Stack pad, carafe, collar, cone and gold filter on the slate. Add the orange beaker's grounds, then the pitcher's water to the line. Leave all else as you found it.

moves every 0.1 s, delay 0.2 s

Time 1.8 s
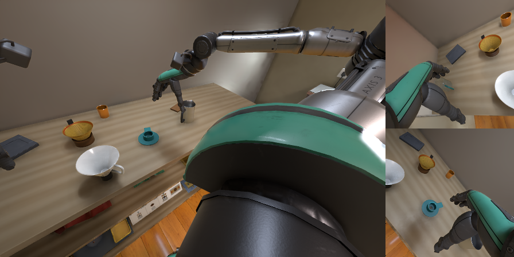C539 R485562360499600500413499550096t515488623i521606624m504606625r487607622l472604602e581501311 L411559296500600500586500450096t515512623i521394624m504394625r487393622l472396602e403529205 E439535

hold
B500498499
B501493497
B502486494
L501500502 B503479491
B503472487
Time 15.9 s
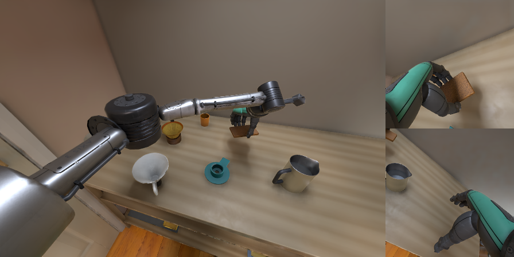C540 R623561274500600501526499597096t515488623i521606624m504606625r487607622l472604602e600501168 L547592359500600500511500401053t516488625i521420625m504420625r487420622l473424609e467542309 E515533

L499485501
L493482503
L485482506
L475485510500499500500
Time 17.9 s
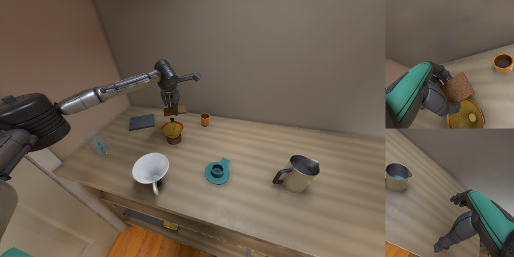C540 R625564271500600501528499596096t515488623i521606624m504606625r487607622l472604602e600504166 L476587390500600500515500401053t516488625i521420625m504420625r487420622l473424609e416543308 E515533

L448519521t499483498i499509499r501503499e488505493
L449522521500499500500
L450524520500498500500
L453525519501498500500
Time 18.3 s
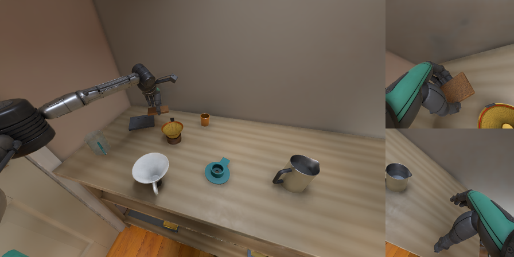C540 R625564271500600501528499596096t515488623i521606624m504606625r487607622l472604602e600504166 L455593399500600500517500401053t515488625i521420625m504420625r487420622l473424609e410544305 E515533

L458525517
L465523514501499500500
L473520511
L483516507
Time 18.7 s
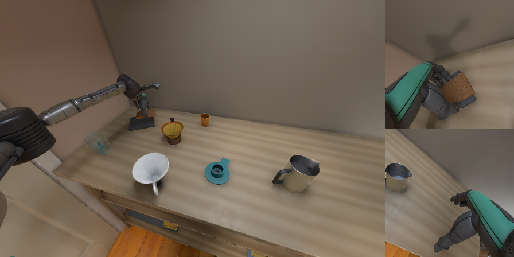C540 R625564271500600501528499596096t515488623i521606624m504606625r487607622l472604602e600504166 L436603407500600500519500402053t515488625i520420625m504420625r488420621l473424609e409548304 E515533

L491512504
L496508502
L499505501
hold
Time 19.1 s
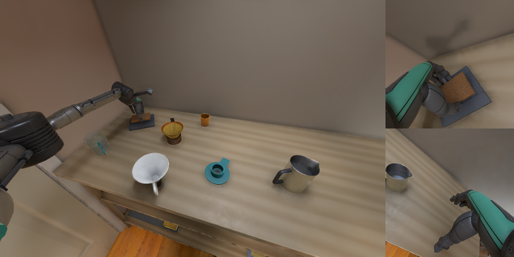C540 R625564271500600501528499596096t515488623i521606624m504606625r487607622l472604602e600504166 L428610411500600500519500402053t515488625i520420625m504420625r488420621l473424609e412551305 E515533

hold
hold
L500500500
L499502500500499500500
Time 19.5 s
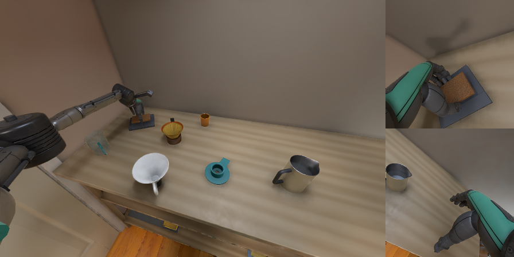C540 R625564271500600501528499596096t515488623i521606624m504606625r487607622l472604602e600504166 L427612411500600500520500402053t515488625i520420625m504420625r488420621l473424609e412552305 E515533

L499504500m501506499r500502500
L500506500
L500505500
L500504500t500487499i500507500m500504499r500501500
Lt500496500i500502500m500502500
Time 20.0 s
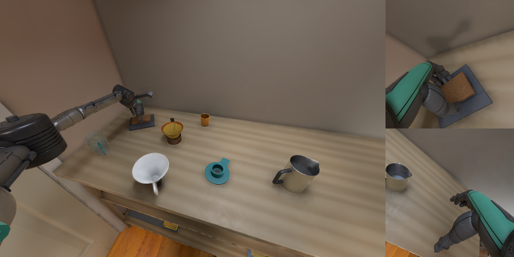C540 R625564271500600501528499596096t515488623i521606624m504606625r487607622l472604602e600504166 L427613411500600500520500402053t515488625i520420625m504420625r488420621l473424609e413552305 E515533

Lt500501500i500499500m500499500r500499500
Lt500501500i500499500m500499500l500498500
Lt500501500i500498500m500498500r500498500l500497500
Lt500502500i500498500m500497500r500497500l500497500
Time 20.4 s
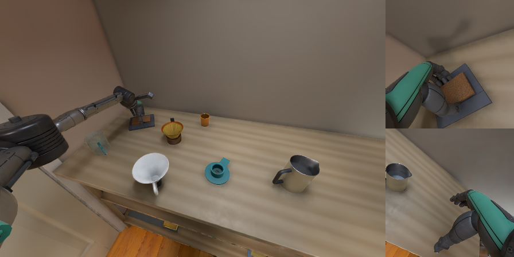C540 R625564271500600501528499596096t515488623i521606624m504606625r487607622l472604602e600504166 L427614411500600500520500402055t515490625i520419626m504419626r488420622l473424609e413553305 E515533

Lt500505500i500495500m500494500r500493500l500493500
Lt500507500i500492500m500492500r500491500l500489499
Ll501490499
hold
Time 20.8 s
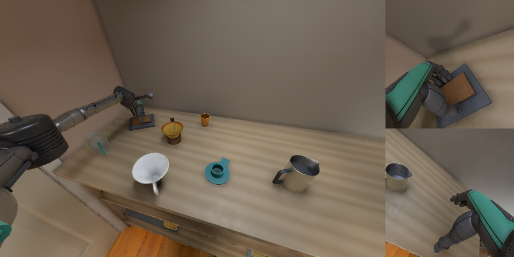C540 R625564271500600501528499596096t515488623i521606624m504606625r487607622l472604602e600504166 L427614411500600500520500402062t515492625i521416626m504416626r488416622l472419610e413553305 E515533

hold
Ll499498499
hold
Lt500499500
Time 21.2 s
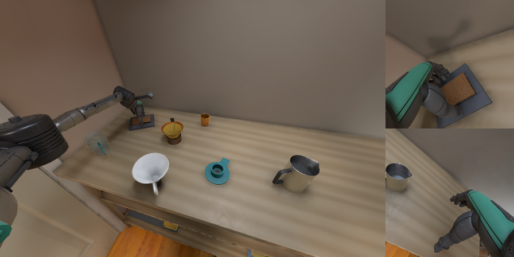C540 R625564271500600501528499596096t515488623i521606624m504606625r487607622l472604602e600504166 L427614411500600500520500402073t515498625i521410626m504410626r488409622l473409609e413553305 E515533

Ll500501501
hold
L500498500l501501500
L500496500l500499500
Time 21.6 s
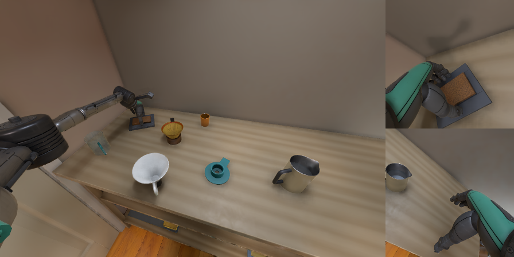C540 R625564271500600501528499596096t515488623i521606624m504606625r487607622l472604602e600504166 L427614411500600500520500402073t515497625i521410626m504410626r488409622l472408608e413553305 E515533

L500492500
L500487499l500499500
L499482497e492490498
L496479493499502500500
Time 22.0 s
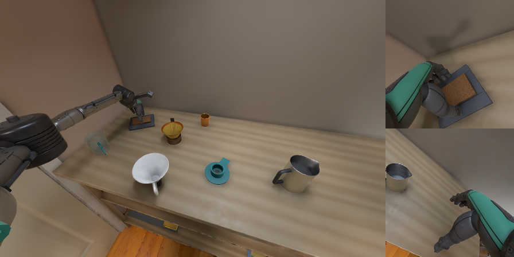C540 R625564271500600501528499596096t515488623i521606624m504606625r487607622l472604602e600504166 L427612411500600500520500402073t515497625i521410626m504410626r488409622l472407608e413552305 E515533

L491477487499504500500t500506500i500493500m500493500r500493500l500495498
L486476480500506500500t500512500i500488500m500488500r500488500l500492496
L481478472500508500500t500511499m500489499r500489500l500492496
L476480464500510500500i500495499l499494497
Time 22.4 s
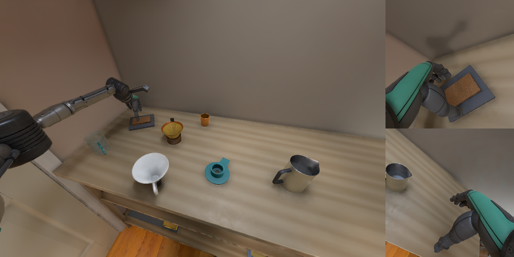C540 R625564271500600501528499596096t515488623i521606624m504606625r487607622l472604602e599504166 L425604408500600500517500401081t515501625i521405626m504405626r488405622l473405607e407548303 E515533

L473482459499511500500m500498500
L471482457499512499500
L471483456499513499500
L470486455499513499500
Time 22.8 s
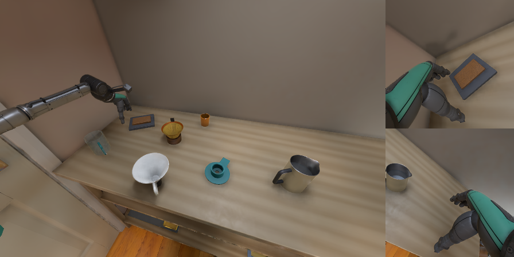C540 R625564271500600501528499596096t515488623i521606624m504606625r487607622l472604602e600504166 L415596393499600500503500400096t515510624i521400626m504397625r488396622l472399604e392545290 E515533

L470490455499513500500
L471493456499512500500
L473498461499511499500
L477501467499510499500
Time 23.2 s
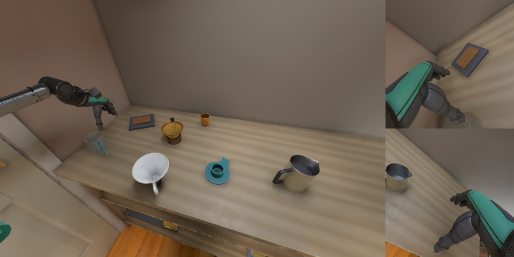C540 R625564271500600501528499596096t515488623i521606624m504606625r487607622l472604602e600504166 L403590376499600500485500401096t515510624i521401626m504397625r488396622l472399604e379540272 E515533

L483503475499508499500
L489503483499505500500e496499484
L494502491
L497501496500501500500
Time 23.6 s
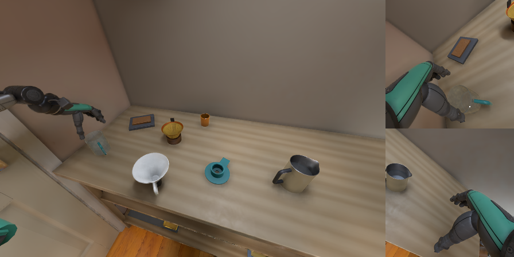C540 R625564271500600501528499596096t515488623i521606624m504606625r487607622l472604602e600504166 L395591363500600500473500404096t515510624i521401626m504397625r488396622l472399604e375536259 E515533

hold
hold
hold
L500502500
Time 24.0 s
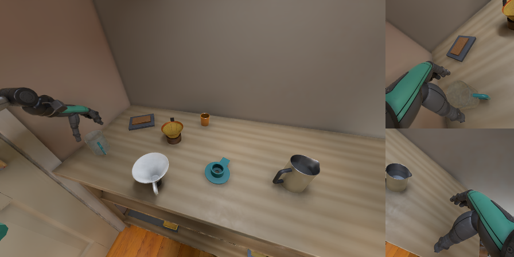C540 R625564271500600501528499596096t515488623i521606624m504606625r487607622l472604602e599504166 L393591361500600500472500404096t515510624i521401626m504397625r488396622l472399604e374536256 E515533

L500505500t500495501i500498499m500502500r500502500l500503501
L500510500i500500499m500505500r500505500
L500513500
L500516499
L500518499500499499500t500499500
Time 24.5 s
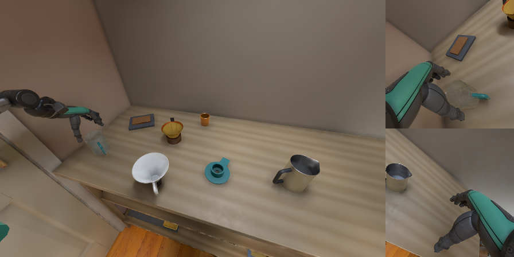C540 R625564271500600501528499596096t515488623i521606624m504606625r487607622l472604602e599504166 L393593362500600500472500404090t515506624i520403627m504399625r488399622l473404606e374536257 E515533

L500517500i501496498
L500515500500500500500t500498500i501492498r500503500l499498499
L500511500t500491501i500496499m500503500
L500507500t500496500i500497499m500505500r500504500l500502501
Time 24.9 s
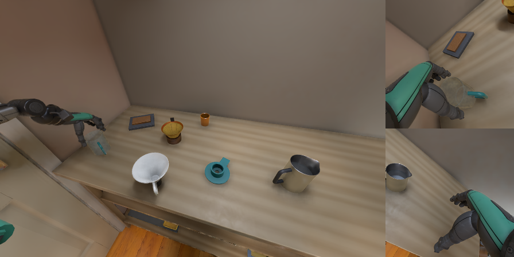C540 R625564271500600501528499596096t515488623i521606624m504606625r487607622l472604602e599504166 L393600362501600500473500404086t515504625i520405627m504402625r488401622l473405607e374536257 E515533

L501503500t500497500i500506500m500505500r500505500
Lt500499499i500509499m500505500r500505500
Lt500498500i500499500m500501500r500502500l500499500
Lt500489500i500500501m500503500r500502500l500501500
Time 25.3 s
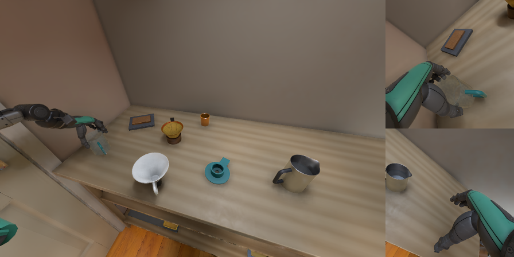C540 R625564271500600501528499596096t515488623i521606624m504606625r487607622l472604602e599504166 L393603362500600500472500404079t515499625i521403626m504406625r488406622l473408608e374537258 E515533

Lt500497500i500502499m500505500r500505500l500505501
Lt500503500i500501499l499506501
Li500499499m499500500r500505500l499502500
Li500503500m500498500r500505500l499499499
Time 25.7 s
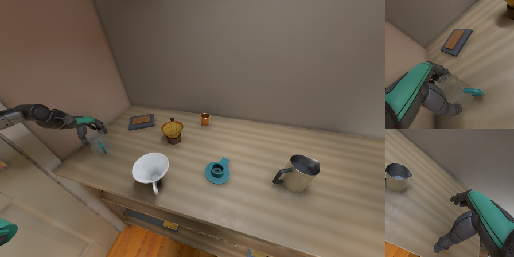C540 R625564271500600501528499596096t515488623i521606624m504606625r487607622l472604602e599504166 L393603362500600500472500404070t515493625i521407627m504409625r488410622l473412609e374537258 E515533

Lt500502500i500504500r500505500l499497498
Lr500505500l499497498
Lt500502500i500503500r500505500l499496498
Li500504500r500505500l499492498
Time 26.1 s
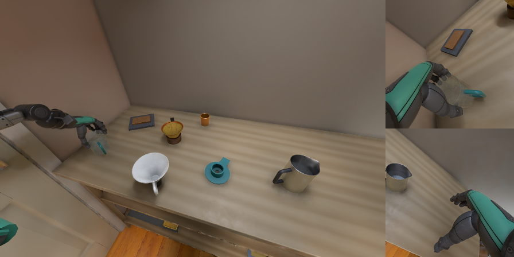C540 R625564271500600501528499596096t515488623i521606624m504606625r487607622l472604602e599504166 L393603362500600500472500404074t515498625i521409626m504409626r488417622l473418611e374537258 E515533

Lt500502500r500505500
Li500504500r500505500
Lt500502500i500504500r500505500
Li500504500r499500500
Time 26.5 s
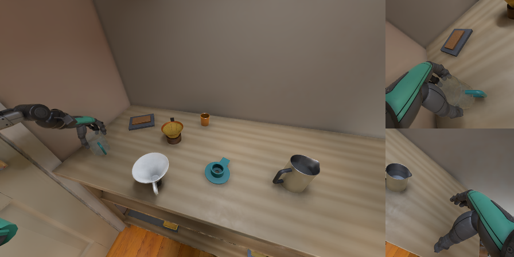C540 R625564271500600501528499596096t515488623i521606624m504606625r487607622l472604602e599504166 L393603362500600500472500404074t515500625i521413626m504409626r488423622l472412610e374537258 E515533

Lt500501500i500504500r500499500
Lt500501500i500504500
Li500500499r500496500
Lt500491501i500503499m500502499r500494500
Lt501481501i500507499m500505499
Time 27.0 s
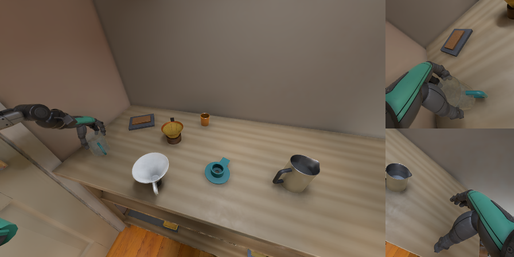C540 R625564271500600501528499596096t515488623i521606624m504606625r487607622l472604602e599504166 L393603362500600500472500404075t515504625i521418626m504409626r488424622l472410609e374537258 E515533

Lt501477501i500511500m500506500l500501500
Lt501482501i500512499r500501500
Lt501483500i499517498m500504500r500503499
Li499519498m500505500l500502500
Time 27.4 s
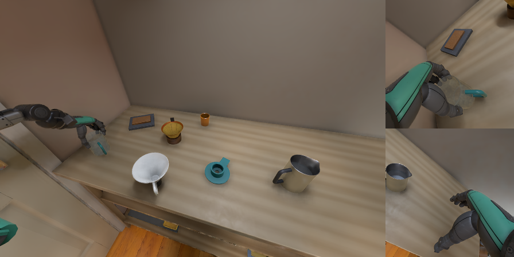C540 R625564271500600501528499596096t515488623i521606624m504606625r487607622l472604602e599504166 L393603362500600500472500404066t515497625i521417625m504414625r487419622l472410609e374537258 E515533

Li499518498m500504499r500503500
Lt501482500
L500498500
L500496500m500502500l500501500
L500491500
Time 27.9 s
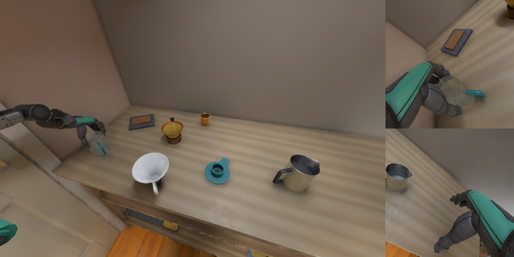C540 R625564271500600501528499596096t515488623i521606624m504606625r487607622l472604602e599504166 L393603362500600500472500404065t515497625i521418625m504416625r487422621l472413609e374537258 E515533

L500485500
L501480503500499500500t502481500r500499500l500501500
L504478507500498500500
L510480515500496500500
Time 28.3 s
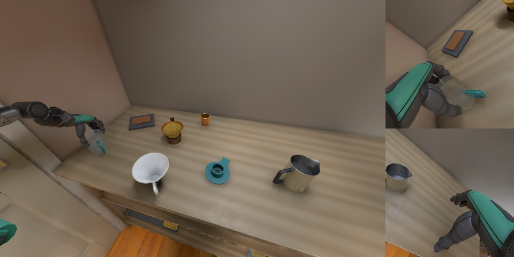C540 R625564271500600501528499596096t515488623i521606624m504606625r487607622l472604602e599504166 L393600361500600500472500404065t514497625i521418625m504416625r487422622l472414609e374536257 E515533

L515483523500493500500r500501500l500501500
L521488532500491500500
L525492539500489500500
L529495544500487500500
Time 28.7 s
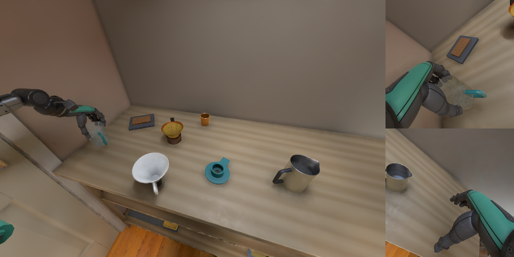C540 R625564271500600501528499596096t515488623i521606624m504606625r487607622l472604602e599504166 L397593367500600500477500403065t515497625i521418625m504416625r487422622l472415609e375537262 E515533

L531496547500486501500e524509547
L532497548501486501500e530507550
L532497548501486501500e535504549
L530499545501486501500
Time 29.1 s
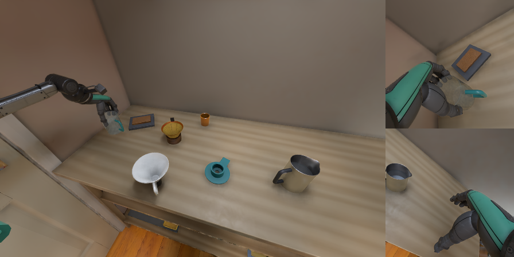C540 R625564271500600501528499596096t515488623i521606624m504606625r487607622l472604602e599504166 L408591383501600499494499400065t515497625i521418625m504416625r487422622l472416609e383541278 E515533

L528499543501487501500
L524502537501489501500
L520505529501491501500
L513506519501494501500
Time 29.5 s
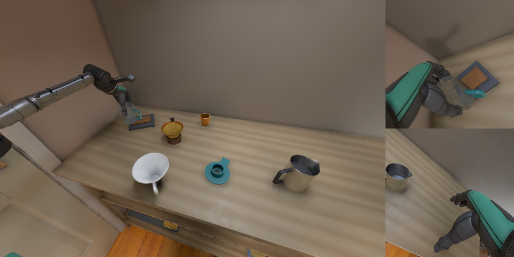C540 R625564271500600501528499596096t515488623i521606624m504606625r487607622l472604602e599504166 L420590402501600499514499401065t515497625i521418625m504416625r487422622l472416609e398543297 E515533

L507506511501497500500
L502506505
L501505502500499500500
L500503501
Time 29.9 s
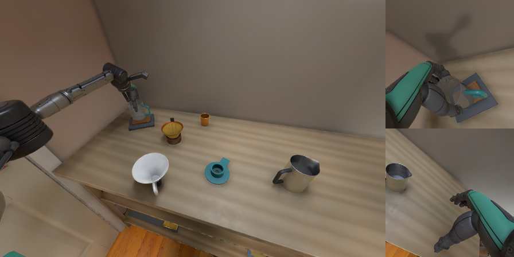C540 R625564271500600501528499596096t515488623i521606624m504606625r487607622l472604602e599504166 L426593411500600500523500403065t515497625i521418625m504416625r487422622l472416609e410544304 E515533

hold
hold
hold
hold
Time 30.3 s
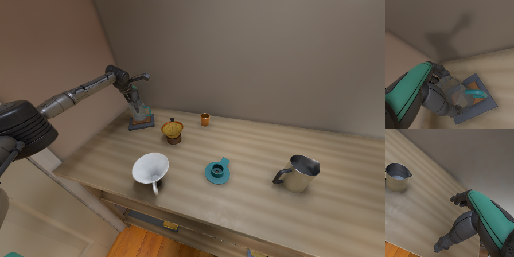C540 R625564271500600501528499596096t515488623i521606624m504606625r487607622l472604602e600504166 L427595411500600500524499403065t515497625i521418625m504416625r487422622l472416609e411545305 E515533

L500500499
L500501499501500500500
L500502499
L500504499501500499500
L500505499
L500505499
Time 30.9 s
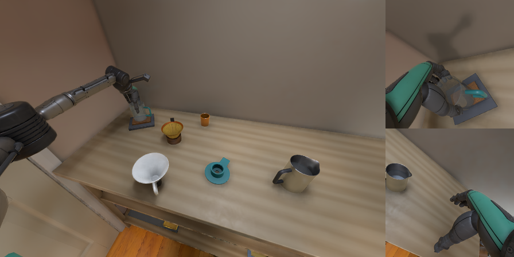C540 R625564271500600501528499596096t515488623i521606624m504606625r487607622l472604602e599504166 L427595411500600500523500403065t515497625i521418625m504416625r487422622l472416609e410545305 E515533

L500503499
L500503499t501486500i499512499m500502500l500501500
Lt500495500i500504500m500501500
Lt500501500i500499500m500499500r500499500l500499500
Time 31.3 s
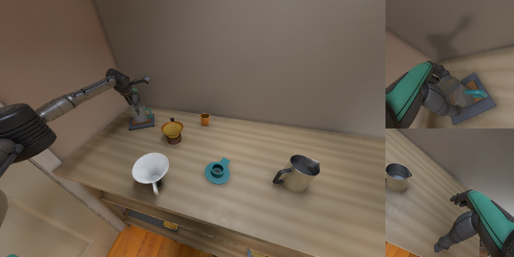C540 R625564271500600501528499596096t515488623i521606624m504606625r487607622l472604602e600504166 L427597411501600501524501403065t515497625i521418625m504416625r487422622l472416609e410546304 E515533

Lt500501500i500499500m500498500r500498500l500497500
Lt500501501i500498500m500498500r500497500l500497500
Lt500502501i500498500m500497500r500497500l500497500
Lt500506500i500493500m500493500r500493500l500494499
Lt500509498i500487500m500489500r500487500l500489497
